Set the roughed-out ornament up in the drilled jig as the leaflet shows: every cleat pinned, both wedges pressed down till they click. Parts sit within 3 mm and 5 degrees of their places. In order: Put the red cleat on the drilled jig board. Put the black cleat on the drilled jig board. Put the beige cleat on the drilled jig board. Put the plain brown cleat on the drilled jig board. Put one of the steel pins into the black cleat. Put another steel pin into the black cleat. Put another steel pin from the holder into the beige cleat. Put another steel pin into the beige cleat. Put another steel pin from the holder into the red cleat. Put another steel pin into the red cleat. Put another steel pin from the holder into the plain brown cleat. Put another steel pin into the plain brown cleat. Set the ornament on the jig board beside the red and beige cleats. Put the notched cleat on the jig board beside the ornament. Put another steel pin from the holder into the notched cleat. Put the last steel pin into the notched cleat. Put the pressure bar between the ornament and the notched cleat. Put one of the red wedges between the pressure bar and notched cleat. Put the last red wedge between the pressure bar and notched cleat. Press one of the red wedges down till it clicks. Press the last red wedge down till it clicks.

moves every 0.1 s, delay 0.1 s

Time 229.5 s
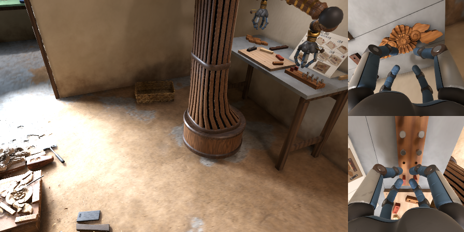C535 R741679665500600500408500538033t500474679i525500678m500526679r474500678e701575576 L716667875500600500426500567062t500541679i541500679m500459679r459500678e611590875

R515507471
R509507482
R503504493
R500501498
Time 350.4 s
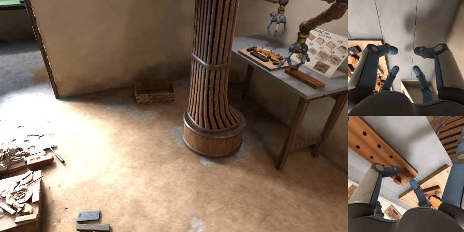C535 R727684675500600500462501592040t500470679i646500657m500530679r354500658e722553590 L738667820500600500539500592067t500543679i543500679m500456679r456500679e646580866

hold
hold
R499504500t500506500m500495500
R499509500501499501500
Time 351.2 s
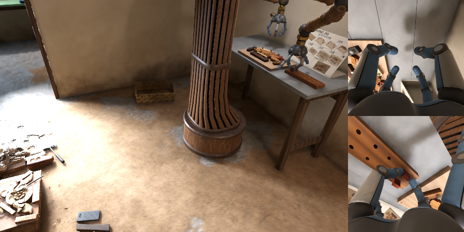C535 R727689675499600500461499592026t500478679i646500657m500524679r354500658e722556590 L738667820500600500539500592067t500543679i543500679m500456679r456500679e646580866

Rt500501500m500498500
Rt500509495i497500502m500488493r503500502
Rt500517490i494500505m500476485r507500506
Rt500523485i492500506m500468478r508500506
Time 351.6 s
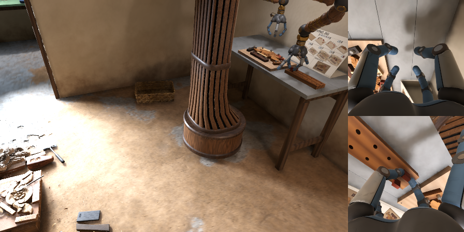C535 R727689675499600500461499592021t500481679i644500659m500521679r356500659e722557590 L738667820500600500539500592067t500543679i543500679m500456679r456500679e646580866

Rt500522486i492500506r508500506
R499498500i492500506m500469480r508500506e504496504
R499490500i492500506r508500505
R499482501i492500505r508500505
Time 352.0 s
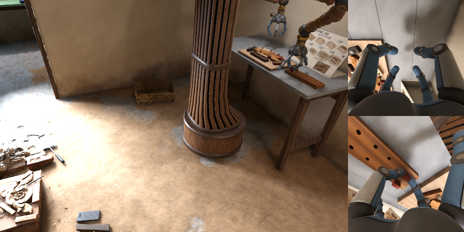C535 R727688675499600500461499592019t500482678i635500666m500521678r365500666e723556591 L738667820500600500539500592067t500543679i543500679m500456679r456500679e646580866

R498474502i492500505r508500505
R495470506499500500500i492500505r508500505
R489471518498500499500i492500505r508500505
R482477531498500499500i491500505r509500504
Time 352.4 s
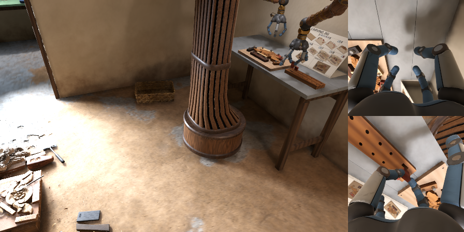C535 R726677677500600500461500592019t500482678i626500672m500521678r375500672e723548590 L738667820500600500539500592067t500543679i543500679m500456679r456500679e646580866

R478488540497500499500t500521487i493500504r508500504
R475497544496500499500
R474500546496500499500i497500501e530524554
R474501546497500498500
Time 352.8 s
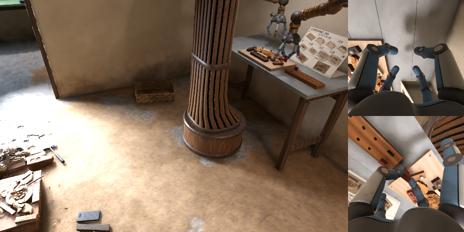C535 R716672695501600495462505592019t500482678i618500677m500521678r384500677e733553604 L738667820500600500539500592067t500543679i543500679m500456679r456500679e646580866

R473501545497500498500
R474501545497500499500
R474501545497500499500
R474501545497500498500e510521565
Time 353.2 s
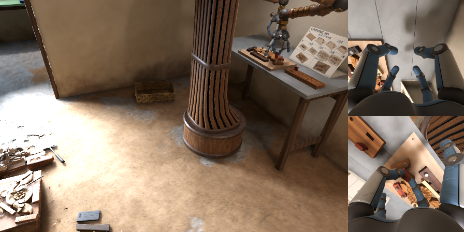C535 R705673715504599490462511592019t500482678i616500677m500521678r384500677e743565630 L738667820500600500539500592067t500543679i543500679m500456679r456500679e646580866

R474501545497500498500e506518566
R474501545497500499500e501518564
R475501544497500499500e496517562
R475502543497500498500e493515560
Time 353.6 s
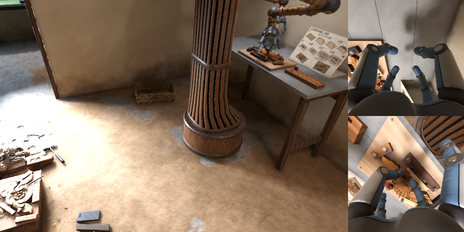C535 R693673738506598483463518591019t500482678i616500677m500521678r384500677e745576667 L738667820500600500539500592067t500543679i543500679m500456679r456500679e646580866

R476503541498500498500e490513556
R478503537498500499500e488512548
R484504527e489509534
R490505516500500500500
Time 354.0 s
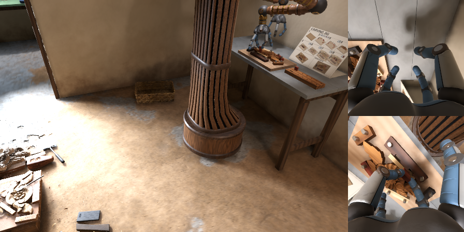C535 R684675753508598479463522590019t500482678i616500677m500521678r384500677e741580686 L738667820500600500539500592067t500543679i543500679m500456679r456500679e646580866

R495504506500500500500
hold
R500499499
hold
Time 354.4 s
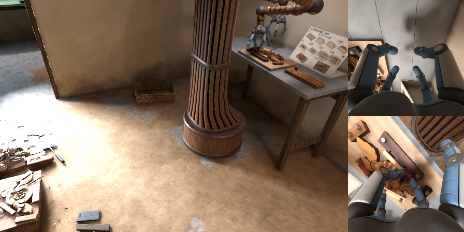C535 R682676756508597479463522590019t500482678i616500677m500521678r384500677e739582691 L738667820500600500539500592067t500543679i543500679m500456679r456500679e646580866

hold
hold
R500500498
R500500497
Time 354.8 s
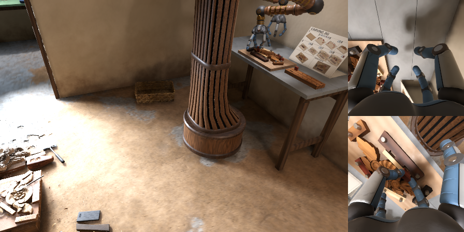C535 R682676756508597479463522590019t500482678i616500677m500521678r384500677e739582691 L738667820500600500539500592067t500543679i543500679m500456679r456500679e646580866

hold
hold
hold
R501501497
R502503496499499500500
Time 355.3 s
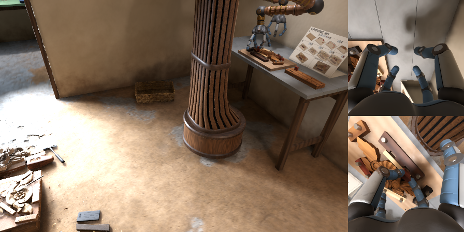C535 R683676756508597479463522590019t500482678i616500677m500521678r384500677e739582691 L738667820500600500539500592067t500543679i543500679m500456679r456500679e646580866

R501505496
R500507498
R500506499
R499504500
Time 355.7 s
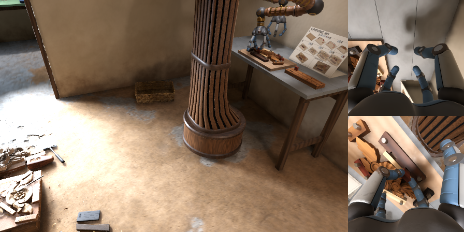C535 R683679755508597478462523590019t500482678i616500677m500521678r384500677e739583690 L738667820500600500539500592067t500543679i543500679m500456679r456500679e646580866

R498502502
R497500503
R498500502
R499501500501500501500
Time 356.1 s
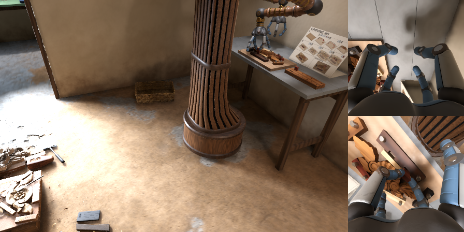C535 R683680756508597478463523590019t500482678i616500677m500521678r384500677e738584692 L738667820500600500539500592067t500543679i543500679m500456679r456500679e646580866

R500503496505500502500
R502504493509500504500i499500500m500468479
R502504492511500505500
R502504492511500504500
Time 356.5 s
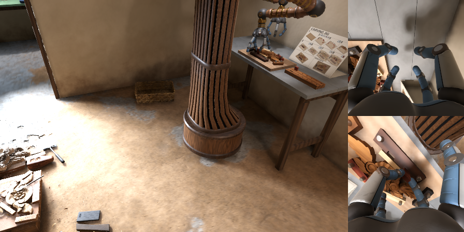C535 R683682754503599489462511592019t500482678i615500677m500521678r384500677e740586680 L738667820500600500539500592067t500543679i543500679m500456679r456500679e646580866

R502504493509500503500e504501469
R501503495507500503500
R500503497
R500503498
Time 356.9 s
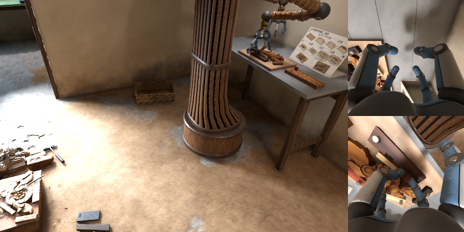C535 R684684753499600499461501592019t500482678i615500677m500521678r384500677e741586671 L738667820500600500539500592067t500543679i543500679m500456679r456500679e646580866

hold
hold
hold
Rt500510494m500482490
Rt500500499m500499500
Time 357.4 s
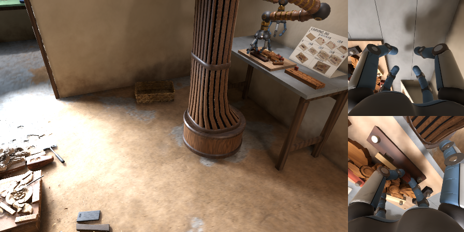C535 R684684753499600499461500592020t500482678i615500677m500521678r384500677e740587670 L738667820500600500539500592067t500543679i543500679m500456679r456500679e646580866

R499500499t500499500m500501500
Rt500499500m500502500
Rt500499500
Rt500497500i502500499m500502500r498500499
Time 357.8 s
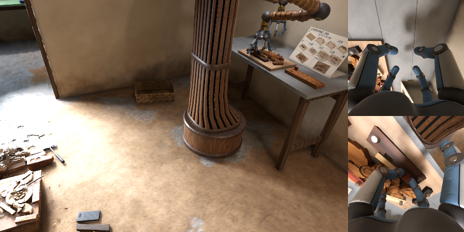C535 R684684753499600499461501592024t500480678i615500677m500524679r384500677e740587670 L738667820500600500539500592067t500543679i543500679m500456679r456500679e646580866

Rt500491500i513500493m500507500r486500493
Ri517500491m500507500r483500491
Ri521500487m500504500r483500490
Rr485500489
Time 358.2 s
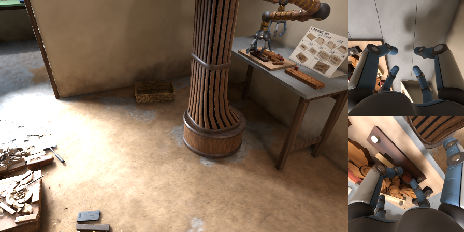C535 R684684753499600499461501592036t500473678i625500672m500529679r373500672e740587670 L738667820500600500539500592067t500543679i543500679m500456679r456500679e646580866

R500495499t500499501i511500492r487500490
R500486499i507500495r490500492
R501477497i505500496r494500495
R503468494i505500497
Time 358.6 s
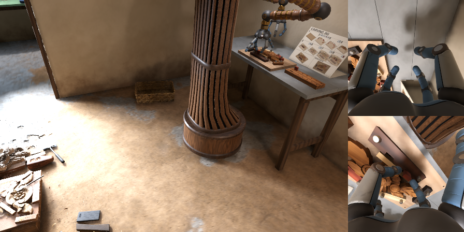C535 R684682753499600499461501592040t500470679i641500661m500530679r357500660e741586670 L738667820500600500539500592067t500543679i543500679m500456679r456500679e646580866

R509470485e509479481
R518480472e508479466
R524492463500500500500e505482455
R527501460e502484450
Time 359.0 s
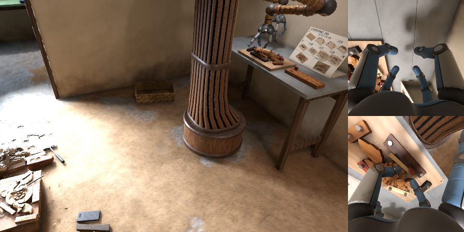C535 R689670746499600499461500592040t500470679i646500658m500530679r355500658e744577661 L738667820500600499539500592067t500543679i543500679m500456679r456500679e646580866

R528505459e499484449
R528507459500500500500e496484448
R528507459e493484451
R528506459e491483454
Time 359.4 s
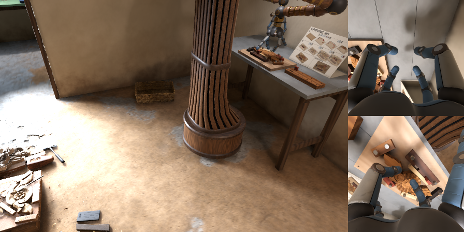C535 R701672728499600500461500592040t500470679i646500658m500530679r354500658e744570638 L738667820500600500539500592067t500543679i543500679m500456679r456500679e646580866

R528506460e489483456
R528507459500501499500e488481459
R528507459e487481462
R528506459e485483463
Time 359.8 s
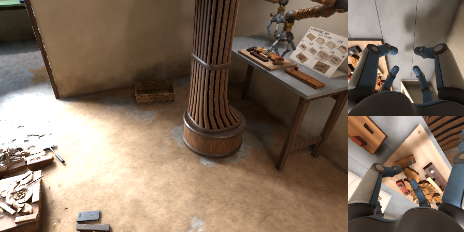C535 R714675710499600500462499592040t500470679i646500658m500530679r354500658e739563618 L738667820500600500539500592067t500543679i543500679m500456679r456500679e646580866

R528506460e485484468
R528507461
R527507461
R524508464
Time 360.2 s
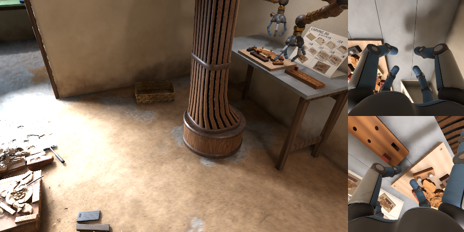C535 R728678692500600500462500592040t500470679i646500658m500530679r354500658e731555602 L738667820500600500539500592067t500543679i543500679m500456679r456500679e646580866

R520509472500500499500
R512510482
R506507491
R502503497
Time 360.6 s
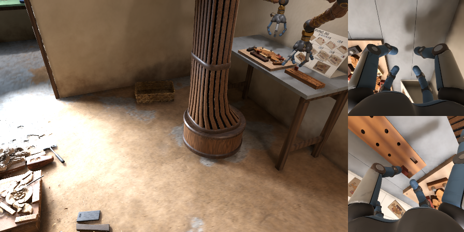C535 R736683679500600501462499592040t500470679i646500658m500530679r354500658e726553594 L738667820500600500539500592067t500543679i543500679m500456679r456500679e646580866

hold
hold
hold
hold
R498499501
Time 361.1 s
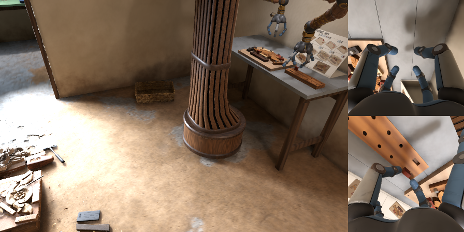C535 R737684679500600500462500592040t500470679i646500658m500530679r354500658e726553594 L738667820500600500539500592067t500543679i543500679m500456679r456500679e646580866

hold
R498499501
hold
hold
hold
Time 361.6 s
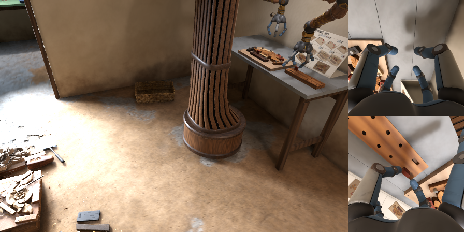C535 R737684679500600500462500592040t500470679i646500658m500530679r354500658e726553594 L738667820500600500539500592067t500543679i543500679m500456679r456500679e646580866

R499504501t500506500m500495500
R499510501500499500500
R499511500t500506500m500495500
R499509500t500506500m500495500e504505506
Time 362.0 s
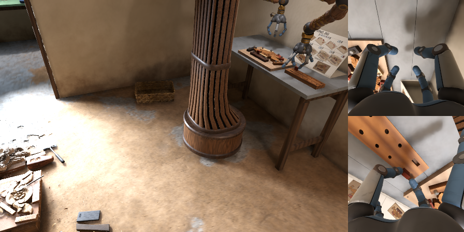C535 R737687679500600500461500592030t500476679i646500658m500525679r354500658e726556595 L738667820500600500539500592067t500543679i543500679m500456679r456500679e646580866

R499505501t500506500m500495500
R499501501t500506500m500495500
Rt500502499m500498499
Rt500509494i497500503m500486492r503500502
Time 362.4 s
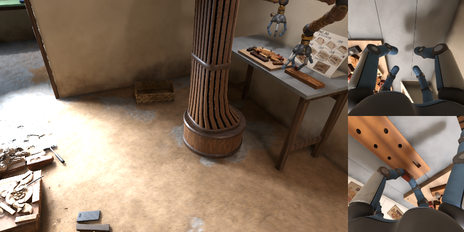C535 R737689679500600500461500592023t500481680i646500658m500523680r354500658e727556596 L738667820500600500539500592067t500543679i543500679m500456679r456500679e646580866

Rt500517489i492500506m500474484r508500506
Rt500523485m500467478r508500506
Rt500522486i492500506m500468479r508500506
R499498500t500521487i492500506r508500506
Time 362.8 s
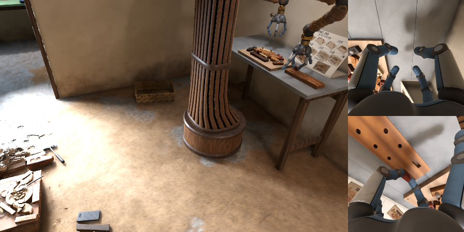C535 R737689679500600500461500592019t500482678i638500664m500521678r362500663e726556596 L738667820500600500539500592067t500543679i543500679m500456679r456500679e646580866

R499490500i492500505r508500505
R498481500i492500505r508500505
R497473502i492500505r508500505
R495469506i492500505r508500504
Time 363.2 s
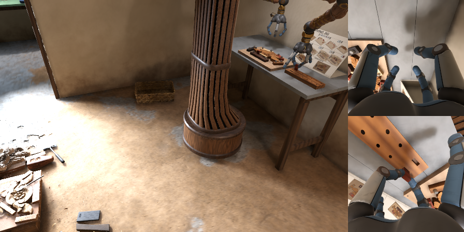C535 R737683679500600500461500592019t500482678i629500670m500521678r371500670e726553595 L738667820500600500539500592067t500543679i543500679m500456679r456500679e646580866

R486472516501500501500i491500505r508500504
R476479528503501502500i491500504r507500504
R469489536504501502500i493500503e511510516
R466497540505500502500r504500503
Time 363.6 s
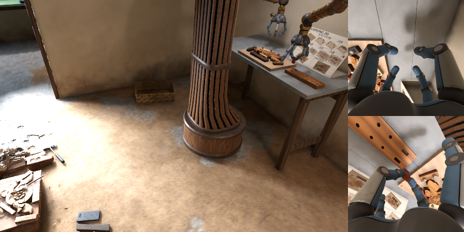C535 R729672688499600503462496592019t500482678i619500675m500521678r380500674e727548595 L738667820500600500539500592067t500543679i543500679m500456679r456500679e646580866

R466500541505500502500r504500502
R466501540504500502500
R465502540505500502500
R465502540505500502500
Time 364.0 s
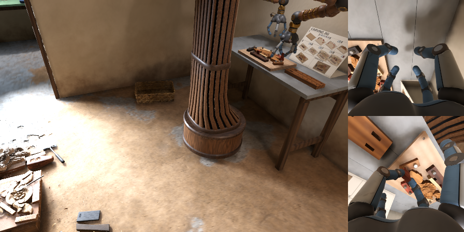C535 R714673707496599510462489592019t500482678i616500676m500521678r384500677e732559604 L738667820500600500539500592067t500543679i543500679m500456679r456500679e646580866

R465501539505500502500
R466501539505500502500e508526532
R468503538505500502500e506526532
R471504534504500502500e503527529
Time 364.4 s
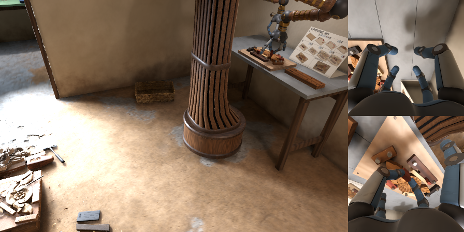C535 R699674725493598517463481591019t500482678i616500676m500521678r385500677e736572617 L738667820500600500539500592067t500543679i543500679m500456679r456500679e646580866

R478505524503500501500
R486505515502500500500
R492503507502500500500
hold
